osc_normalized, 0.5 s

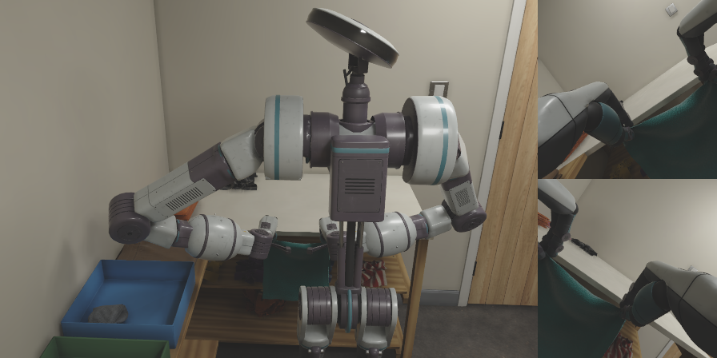R 393 30 837, 59 0 -80, 80 7 59, 0, tips 23 46 154, 30 62 155, 8 60 154. L 392 239 838, 59 -1 -80, -80 7 -59, 0, tips 20 -46 154, 27 -67 155, 6 -64 155. Base. Camera -1253 176 1815, 91 4 -41, 4 -100 0

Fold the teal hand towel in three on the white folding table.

[0.000, 0.000, 0.000, 0.000, 0.000, 0.000, 1.00, 0.000, 0.000, 0.000, 0.000, 0.000, 0.000, 0.000, 0.000, 0.000, 0.000, 0.000, 0.000, 0.000, 0.000, 0.000, 1.00, 0.000, 0.000, 0.000, 0.000, 0.000, 0.000, 0.000, 0.000, 0.000, 0.000, 0.000, 0.000]
